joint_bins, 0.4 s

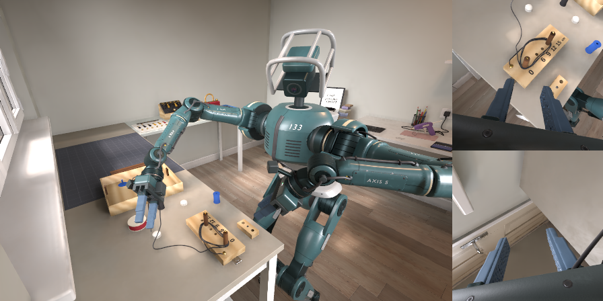R joints 109 18 -129 67 -12 19 -135, 676 -10 176, 49 68 -55, -46 -33 -82, 52. L joints 117 75 -110 130 105 -49 -7, 404 175 193, 34 -58 -74, -86 -52 1, 38. Torso joints 288. Base. Camera 789 539 604, -55 -74 -39, -80 60 -3

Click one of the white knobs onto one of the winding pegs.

138 108 104 117 99 167 160 121 137 191 144 139 169 97 74 88 128 128 128 128
